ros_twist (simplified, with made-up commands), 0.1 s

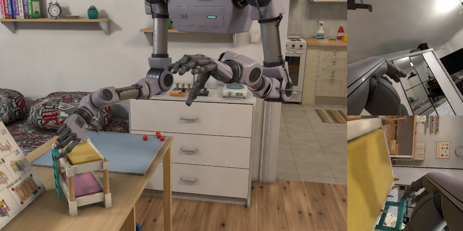R 552 -232 206, 72 -33 -61, 49 87 10, 33, tips 15 14 124, 23 78 125, 5 45 62, -12 43 55, -28 40 51. L 476 232 478, 80 -27 -54, -56 -1 -83, 96, tips 15 12 123, 26 -105 124, 5 -106 125, -16 -106 122, -40 -102 103. Base. Camera 1226 815 679, -74 -61 -28, -63 78 0

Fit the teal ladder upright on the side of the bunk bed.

right_twist: {linear: {x: 0.006, y: 0.002, z: -0.004}, angular: {x: 0.00, y: 0.00, z: 0.00}}
right_gripper: {position: 0.018}
right_thumb: {thumb_x: 0.000, thumb_y: 0.000, thumb_z: 0.000}
right_index: {index_x: 0.000, index_y: 0.000, index_z: 0.000}
right_middle: {middle_x: 0.000, middle_y: 0.000, middle_z: 0.000}
right_ring: {ring_x: 0.000, ring_y: 0.000, ring_z: 0.000}
right_little: {little_x: 0.000, little_y: 0.000, little_z: 0.000}
left_twist: {linear: {x: 0.000, y: 0.000, z: 0.000}, angular: {x: 0.00, y: 0.00, z: 0.00}}
left_gripper: {position: 0.096}
left_thumb: {thumb_x: 0.000, thumb_y: 0.000, thumb_z: 0.000}
left_index: {index_x: 0.000, index_y: 0.000, index_z: 0.000}
left_middle: {middle_x: 0.000, middle_y: 0.000, middle_z: 0.000}
left_ring: {ring_x: 0.000, ring_y: 0.000, ring_z: 0.000}
left_little: {little_x: 0.000, little_y: 0.000, little_z: 0.000}
cmd_vel: {linear: {x: 0.000, y: 0.000}, angular: {z: 0.00}}
